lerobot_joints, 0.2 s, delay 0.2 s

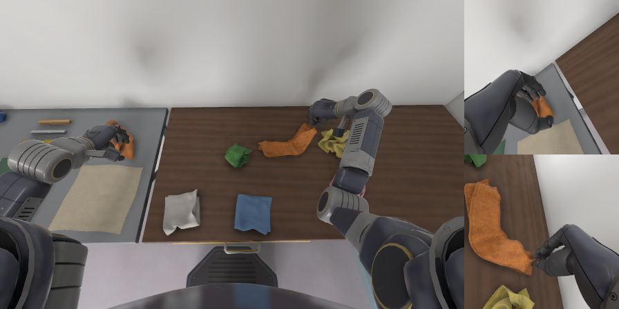R joints 22 39 3 68 31 -81 -77, 611 -326 903, 24 -16 -96, 65 76 3, 0, tips 16 41 125, 22 51 126, 8 51 126, -12 47 122, -28 49 109. L joints 101 62 -96 121 45 -54 25, 435 341 983, 20 0 -98, -98 -2 -20, 40, tips 15 -19 125, 21 -74 125, 4 -74 125, -12 -75 122, -27 -77 109. Torso joints 623. Base. Head 0 57. Camera 103 1 1471, 54 0 -84, 0 -100 0
{"right_j1.pos": 21.6, "right_j2.pos": 38.9, "right_j3.pos": 2.7, "right_j4.pos": 67.9, "right_j5.pos": 31.2, "right_j6.pos": -80.8, "right_j7.pos": -76.9, "right_grip.pos": 0, "right_thumb_x.pos": 16.1, "right_thumb_y.pos": 40.5, "right_thumb_z.pos": 125.1, "right_index_x.pos": 22.3, "right_index_y.pos": 51.5, "right_index_z.pos": 126.1, "right_middle_x.pos": 8.2, "right_middle_y.pos": 51.1, "right_middle_z.pos": 126.1, "right_ring_x.pos": -12.5, "right_ring_y.pos": 46.9, "right_ring_z.pos": 121.8, "right_little_x.pos": -27.8, "right_little_y.pos": 48.8, "right_little_z.pos": 108.7, "left_j1.pos": 101.2, "left_j2.pos": 62.2, "left_j3.pos": -95.8, "left_j4.pos": 121.3, "left_j5.pos": 44.7, "left_j6.pos": -54.3, "left_j7.pos": 24.8, "left_grip.pos": 42, "left_thumb_x.pos": 15.1, "left_thumb_y.pos": -19.0, "left_thumb_z.pos": 124.5, "left_index_x.pos": 21.2, "left_index_y.pos": -74.4, "left_index_z.pos": 125.4, "left_middle_x.pos": 3.9, "left_middle_y.pos": -74.4, "left_middle_z.pos": 125.1, "left_ring_x.pos": -12.3, "left_ring_y.pos": -74.8, "left_ring_z.pos": 121.6, "left_little_x.pos": -27.5, "left_little_y.pos": -77.2, "left_little_z.pos": 108.9, "t1.pos": 623.3, "forward.pos": 0.0, "left.pos": 0.0, "turn_left.pos": 0.0, "pan.pos": -0.1, "tilt.pos": 57.4}

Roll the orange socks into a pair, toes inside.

{"right_j1.pos": 22.3, "right_j2.pos": 43.3, "right_j3.pos": 2.9, "right_j4.pos": 57.6, "right_j5.pos": 32.5, "right_j6.pos": -78.9, "right_j7.pos": -80.5, "right_grip.pos": 0, "right_thumb_x.pos": 20.5, "right_thumb_y.pos": 81.8, "right_thumb_z.pos": 101.2, "right_index_x.pos": 18.2, "right_index_y.pos": 27.0, "right_index_z.pos": 113.9, "right_middle_x.pos": 5.1, "right_middle_y.pos": 39.3, "right_middle_z.pos": 118.7, "right_ring_x.pos": -12.5, "right_ring_y.pos": 46.4, "right_ring_z.pos": 121.7, "right_little_x.pos": -27.7, "right_little_y.pos": 48.8, "right_little_z.pos": 108.7, "left_j1.pos": 101.2, "left_j2.pos": 62.2, "left_j3.pos": -95.8, "left_j4.pos": 121.3, "left_j5.pos": 44.7, "left_j6.pos": -54.3, "left_j7.pos": 24.8, "left_grip.pos": 42, "left_thumb_x.pos": 15.3, "left_thumb_y.pos": -18.6, "left_thumb_z.pos": 124.1, "left_index_x.pos": 21.3, "left_index_y.pos": -74.7, "left_index_z.pos": 125.5, "left_middle_x.pos": 3.8, "left_middle_y.pos": -74.7, "left_middle_z.pos": 125.0, "left_ring_x.pos": -12.3, "left_ring_y.pos": -74.9, "left_ring_z.pos": 121.6, "left_little_x.pos": -27.7, "left_little_y.pos": -76.7, "left_little_z.pos": 109.2, "t1.pos": 623.3, "forward.pos": 0.0, "left.pos": 0.0, "turn_left.pos": 0.0, "pan.pos": -0.1, "tilt.pos": 57.4}
